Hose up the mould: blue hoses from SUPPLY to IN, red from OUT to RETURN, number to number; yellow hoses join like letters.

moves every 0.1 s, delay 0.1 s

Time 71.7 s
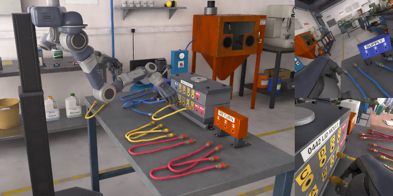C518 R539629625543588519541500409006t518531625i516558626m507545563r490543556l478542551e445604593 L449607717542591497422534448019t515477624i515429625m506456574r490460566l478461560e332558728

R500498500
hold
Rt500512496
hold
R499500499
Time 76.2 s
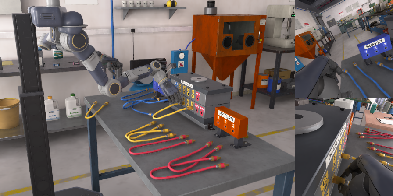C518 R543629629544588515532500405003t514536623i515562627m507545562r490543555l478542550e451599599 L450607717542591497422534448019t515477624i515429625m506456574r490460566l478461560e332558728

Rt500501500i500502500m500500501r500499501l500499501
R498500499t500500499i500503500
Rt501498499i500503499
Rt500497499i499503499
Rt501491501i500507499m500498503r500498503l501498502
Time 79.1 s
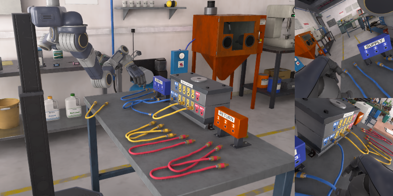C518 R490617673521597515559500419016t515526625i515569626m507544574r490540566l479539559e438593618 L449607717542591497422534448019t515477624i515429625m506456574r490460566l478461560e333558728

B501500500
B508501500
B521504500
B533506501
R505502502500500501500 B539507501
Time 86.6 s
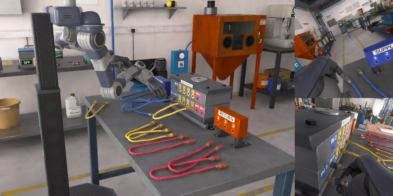C518 R524630655548587508540486410004t515533624i516560625m507545563r490542556l478542551e452606609 L466607728542591497422534448019t515477624i515429625m506456574r490460566l478461560e350558739

hold
hold
hold
hold
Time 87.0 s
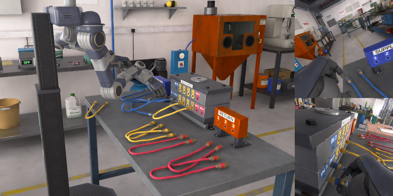C518 R524630655548587508541486410004t515533624i516560625m507545563r490542556l478542551e452606609 L466607728542591497422534448019t515477624i515429625m506456574r490460566l478461560e350558739

hold
hold
hold
hold
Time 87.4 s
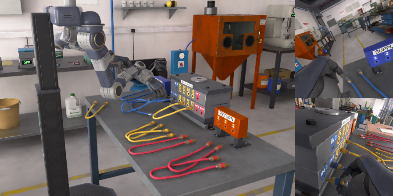C518 R524630655548587508541486410004t515533624i516560625m507545563r490542556l478542551e452606609 L466607728542591497422534448019t515477624i515429625m506456574r490460566l478461560e350558739

hold
hold
hold
hold
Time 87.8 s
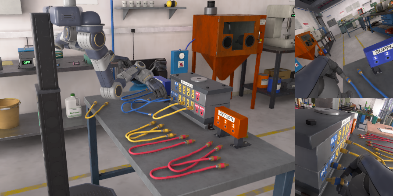C518 R524630655548587508541486410004t515533624i516560625m507545563r490542556l478542551e452606609 L466607728542591497422534448019t515477624i515429625m506456574r490460566l478461560e350558739

R500499499500501500500
R502497499500503500500
R504495500500505500500
R503496500
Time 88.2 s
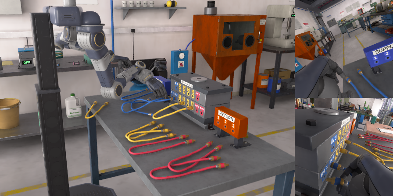C518 R525629655548587507539486409004t515533624i516560625m507545563r490542556l478542551e453605610 L466607728542591497422534448019t515477624i515429625m506456574r490460566l478461560e350558739

hold
hold
hold
R500499499500501500500
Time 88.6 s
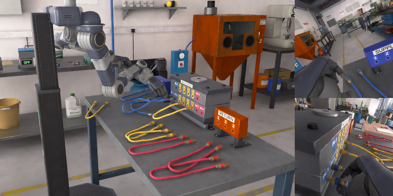C518 R526629655549587506536486408004t515533624i516560625m507545563r490542556l478542551e454604611 L466607728542591497422534448019t515477624i515429625m506456574r490460566l478461560e350558739

R501499500
R503499501
R505500502t504525490i503479491r500501499
R504500501
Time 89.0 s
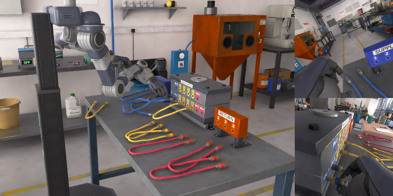C518 R527629656549587505535486407004t515533624i516560625m507545563r490542556l478542551e454604612 L466607728542591497422534448019t515477624i515429625m506456574r490460566l478461560e350558739

hold
hold
hold
hold
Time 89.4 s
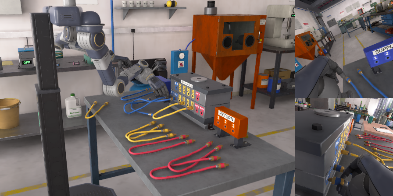C518 R527629656549587505535486407004t515533624i516560625m507545563r490543556l478542551e455603613 L466607728542591497422534448019t515477624i515429625m506456574r490460566l478461560e350558739

R501500502501503500500t505533485i506470486
R502501506501505500500t505535483i506469484
R503500507500506499500i507468484
R504500507500506499500i507467483
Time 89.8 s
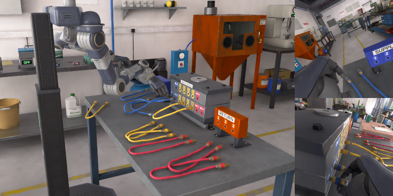C518 R528629657549587504531486406003t515534624i516560625m507545563r490543556l478542551e456602615 L466607728542591497422534448019t515477624i515429625m506456574r490460566l478461560e350558739

R505500507501505499500
R506500507501504499500
R507499508501504499500
R508499509502504499500
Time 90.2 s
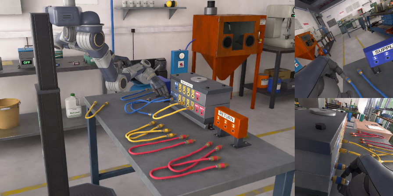C518 R528629659549587498522486404003t515536623i515562625m507545563r490543556l478542551e458598620 L466607728542591497422535448019t515477624i515429625m506456574r490460566l478461560e350558739

R508498508502502498500
R508497507501500498500
R508498505501499499500t506529485i508462481
R508500504
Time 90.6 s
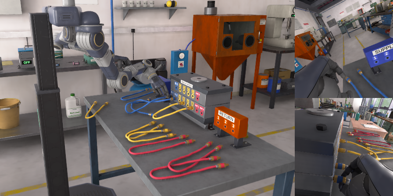C518 R529629660550586496517486402001t513540622i515565626m507545563r490543555l478542551e459596623 L466607728542591497422535448019t515477624i515429625m506456574r490460566l478461560e350558739

R507502505501499499500
R505502506501500499500
R504501508
R504499509
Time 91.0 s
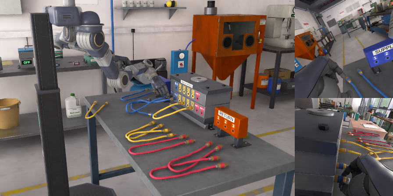C518 R530629660550586495515486402000t513541622i515566626m507545563r490543555l478542551e460595624 L466607728542591497422535448019t515477624i515429625m506456574r490460566l478461560e350558739

R505499507
R505499505
Rt506524487
hold
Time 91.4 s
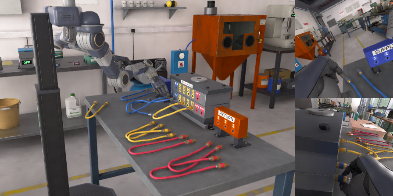C518 R530629661550586495515486402000t512542621i514568626m507545563r490543555l478542551e460595625 L466607728542591497422535448019t515477624i515429625m506456574r490460566l478461560e350558739

hold
R503499502501496499500
R500499499501493499500
R499500498501492500500
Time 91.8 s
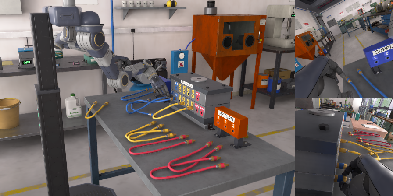C518 R530629661551586497518486403000t513542621i514567626m507545563r490543555l478542551e460596624 L466607728542591497422534448019t515477624i515429625m506456574r490460566l478461560e350558739

R497500497501493500500
R497499497501495500500t505527486
hold
Rt503529485i507462482
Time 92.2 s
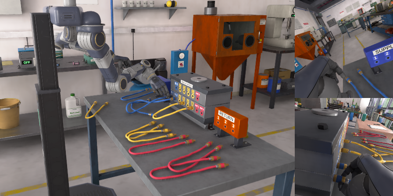C518 R529629660550586501526487404001t515540622i515565626m507545563r490543555l478542551e457600619 L467607728542591497422534448019t515477624i515429625m506456574r490460566l478461560e350558739

hold
hold
Le506488508
Le511476515
Le514472516
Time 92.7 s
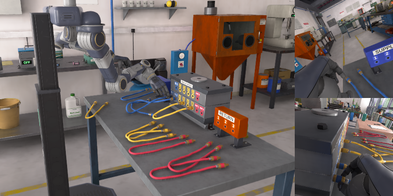C518 R529629660550586502526487404001t516539623i516565626m507545563r490543555l478542551e457600619 L466607728542591497422534448019t515477624i515429625m506456574r490460566l478461560e350556741

Le515473514
Rt501530484 Le517473513
Le516476511
hold
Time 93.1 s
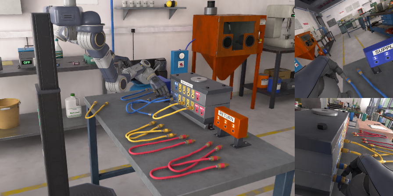C518 R529629660550586502526487404001t516539623i516565626m507545563r490543555l478542551e457600619 L467607728542591497422534448019t515477624i515429625m506456574r490460566l478461560e357544747

Le506493503
hold
hold
hold
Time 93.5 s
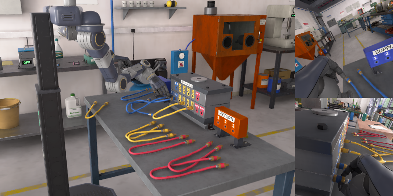C518 R529629660550586502526487404001t515539623i516565626m507545563r490543555l478542551e457599619 L467607728542591497422534448019t515477624i515429625m506456574r490460566l478461560e359540748

Rt500520491i504474491
Rt500505498i501494498
Rt500499500i499501500
Rt500498500i499502500
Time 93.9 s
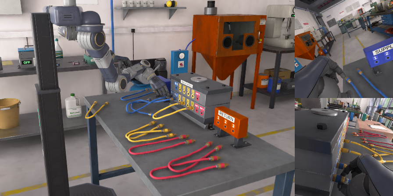C518 R529629660550586502526487404002t516539623i517567626m507545563r490543555l478542551e457600619 L466607728542591497422534448019t515477624i515429625m506456574r490460566l478461560e359540748

Rt499496500i499502500
Rt499493500i500503499m500500501r500500501l500500501
Rt500488501i500506499m500499505r500498504l500499504
Rt500489501i500505499m500498507r500497505l501497504
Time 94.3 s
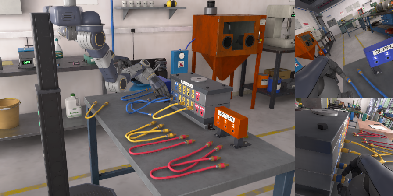C518 R529629660550586502526487404010t515533623i515571626m507545563r490543556l478542551e457600619 L466607728542591497422534448019t515477624i515429625m506456574r490460566l478461560e359540748

Ri500500499m500498508r500498506l500499504
Rt500496501i500497500m499500506l500500502
Rm499501504l500500502
Rr500500502
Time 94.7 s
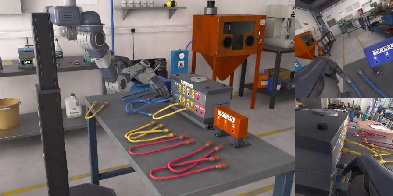C518 R529629660550586502526487404019t515523624i516572625m506543572r490540563l478540556e457600619 L466607728542591497422534448019t515477624i515429625m506456574r490460566l478461560e359540749

Rr500500502l500500502
Rm500500501r500500502l501500502
R499499499r500500502
R497496498l501500501
R494491496l500500501 L501500497500499499500
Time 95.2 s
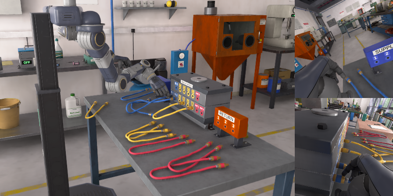C518 R529629660550586502526487404020t515523624i516572626m506544574r490540566l479539559e457600619 L466607728542591497422534448019t515477624i515429625m506456574r490460566l478461560e359540748

R491486492501497500500 L503502493501494498500
R491482484502494501500 L506505488502488497500
R496481471504489504500 L511509482503482495500
R500481461506484506500 L515511477503477493500e545578489
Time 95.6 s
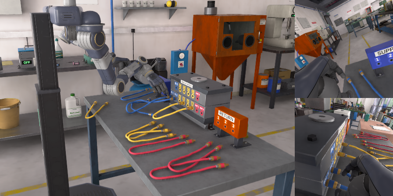C518 R525623655549587507533490406020t515523624i516571626m506544574r490540566l479539559e455603614 L469609726545589504431538439019t515477624i515429625m506456574r490460566l478461560e362550748

R502481454506481506500 L517512475503473494500e559581478
R504481452505480506500 L519512474503472495500e561579461
R504481454503480505500 L517513474502473496500e554569448
R503482458501481504500 L515512477500475497500e544554444
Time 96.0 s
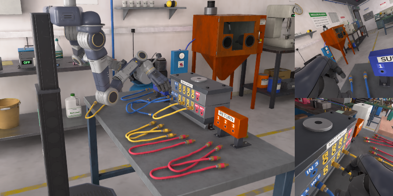C518 R526615636534590527559502419020t515523624i516571626m506544574r490540566l479539559e447610597 L477614716547584526463546419019t515477624i515429625m506456574r490460566l478461560e384584738

R503484461500483503500 L514511479500477498500
R502486467499485502500 L512509482499480499500
R501489474498488501500 L508507486498484499500
R501491479498490501500 L507505490497488498500
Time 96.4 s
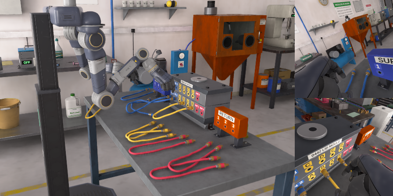C518 R527608620523591534577505436020t515523624i516571626m506544574r490540566l479539559e443611590 L483619708537584539493545411019t515477624i515429625m506456574r490460566l478461560e401604714

R501492481499491501500 L508504491497489498500e520504480
R501492481499491501500 L508503490497489498500e517505474
R501491480498491500500 L508502489497489498500e512507467
R501491479498491499500 L507503490497489498500e508507463
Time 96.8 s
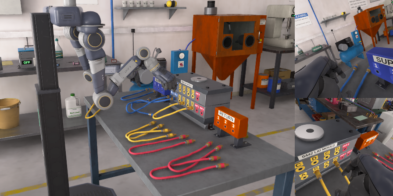C518 R528605612516592535585505448020t515523624i516571626m506544574r490540566l479539559e443611590 L486621704532585542510541409019t515477624i515429625m506456574r490460566l478461560e410606703

R501492480498491499500 L507503491496489498500e508505464
R501492480497491498500 L506503491496489497500e509502466
R500491481497491498500 L507503492496489497500e510499467
R500491481498491498500 L507502492495489497500e511497468
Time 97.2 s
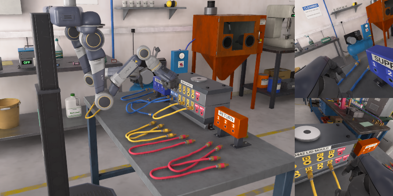C518 R528601603513593533592501461020t515523624i516571626m506544574r490540566l479539559e445611589 L489623699527586543527535411019t515477624i515429625m506456574r490460566l478461560e414608687

R501490476497489497500 L508504490494487496500e514495466
R501487468496485494500 L510507486492482494500e520490462
R501485462495482493500 L512510483491479492500e524484462
R501483458495481491500 L513512481490477490500e525481468
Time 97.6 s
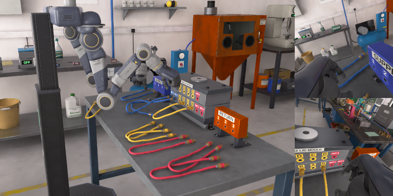C518 R529596590513594531598493480020t515523624i516571626m506544574r490540566l479539559e449611588 L494626694524589539550523417019t515477624i515429625m506456574r490460566l478461560e420606672

R501481455496479488500 L513515482489476488500e525479472
R500481456497479487500 L510513485491480489500e519482476
R500483459497481486500 L506509490494486492500e512486482
R499487468498486488500 L503504495497493496500e507492490
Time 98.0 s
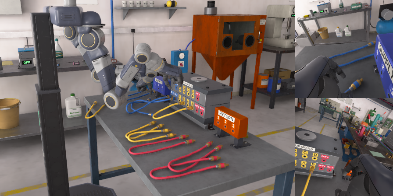C518 R531588570520593531596475511020t515523624i516571626m506544574r490540566l479539559e460608583 L499632686526590535576503436019t515477624i515429625m506456574r490460566l478461560e430597659

R499491479500491492500 L500501499499498498500
R499494490500495496500
hold
hold
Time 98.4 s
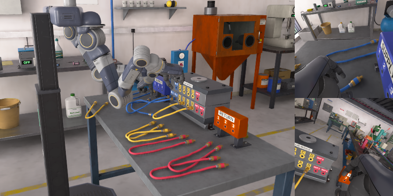C518 R531585562526591533591465523020t515523624i516571626m506544574r490540566l479539559e466605578 L500633685527590535579500439019t515477624i515429625m506456574r490460566l478461560e431596656

R499500501500500500500
hold
hold
R498499501
R497499502 L499499502
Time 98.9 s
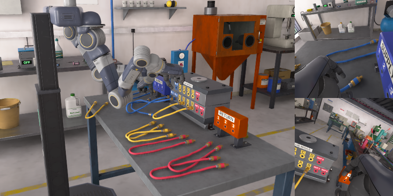C518 R531585562526591533591465523020t515523624i516571626m506544574r490540566l479539559e466605578 L500633685527590535579500439019t515477624i515429625m506456574r490460566l478461560e431596656

hold
hold
hold
L498505504e500499498
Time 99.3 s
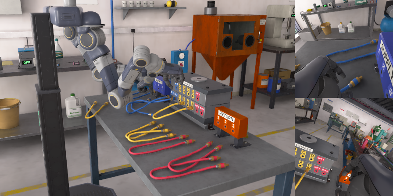C518 R531585563526591533591465523020t515523624i516571626m506544574r490540566l479539559e466605578 L500632686527590535579500439019t515477624i515429625m506456574r490460566l478461560e431596656

L498510509e499499497
L498517513e499501501
L499521516
L499521513
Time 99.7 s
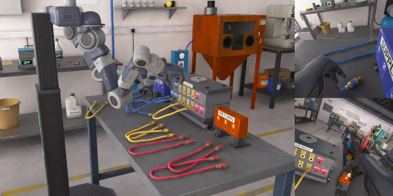C518 R531585562526591533591465523020t515523624i516571626m506544574r490540566l479539559e466605578 L500638690527590535579500439019t515477624i515429625m506456574r490460566l478461560e431596656

L499518507
L499512502
L498507500
L498503500
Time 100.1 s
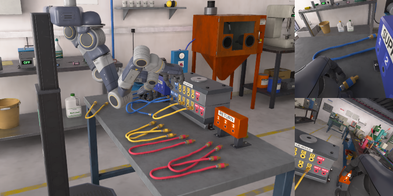C518 R531585563526591533591466523020t515523624i516571626m506544574r490540566l479539559e466605578 L500645693527590535579500439019t515477624i515429625m506456574r490460566l478461560e431597658

hold
Lt499501500
hold
L499502501t499497500i500503500
Lt499496500
Li500504500
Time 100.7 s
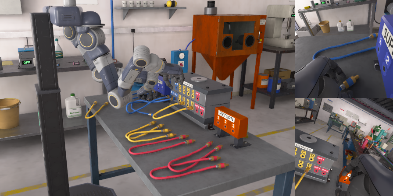C518 R531585563526591533591465523020t515523624i516571626m506544574r490540566l479539559e466605578 L500645693527590535579500439019t516477624i515429625m506456574r490460566l478461560e431597658

Lt499496500i500504500
Lt499496500
Lt499495500i500504500
Lt499495500i500504500
Lt499495500i501504500
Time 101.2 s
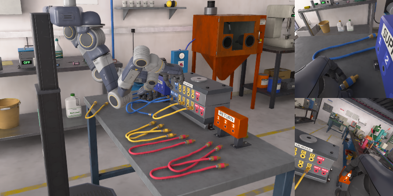C518 R531585562526591533591465523020t515523624i516571626m506544574r490540566l479539559e466605578 L500645692528589535579500438013t516473625i515434625m507456574r490460566l478461560e431597658

Lt499494499i501504500
Lt498494499i500504500
Lt498494499i500504500
Lt499495499i500504499
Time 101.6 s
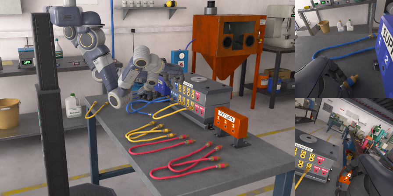C518 R531585562526591533591466523020t515523624i516571626m506544574r490540566l479539559e466605578 L500645692528589535579499438007t517470625i516438625m507456574r490460566l478461560e431597658

Lt500486496i502512496m500500498r500500498l501499498
L498502501t501478492i503520492m500500497r500500497
L498501501t501476491i504522491m500500497r500500497l501499497
L498497501t501476491i504523491m500500497r500500497
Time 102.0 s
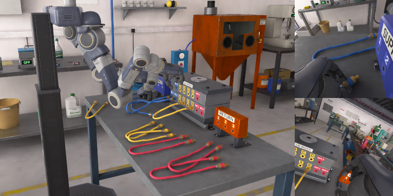C518 R531585563526591533591465523020t515523624i516571626m506544574r490540566l479539559e466605578 L500646693528589535579500439005t517468624i516440625m507456572r490460565l479461558e431597658

L498490501m500500497r500500497l500500498
L498478502500501500500t502484495i501516494m500500497r500500497l500500498
L497468504500504500500t504491498i496510496m500500497r500500497l500500498
L495463510501509499500t506491498m500500497r500500497l500499498
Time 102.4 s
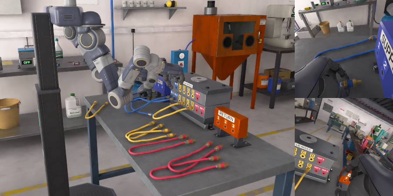C518 R531585563526591533591466523020t515523624i516571626m506544574r490540566l479539559e466605578 L500641693527590535579500438003t513466624i521441626m507456569r490460561l479460555e430597658

L492463517501514499500t506487496i500513495m500500497r500499497l500499498
L490472525501521499500t504484495i502514495m500500497l500499498
L489482530501525499500t502481494i503516494r500499498l500499498
L493492528501522499500t501479492i503519492m500499498r500499499
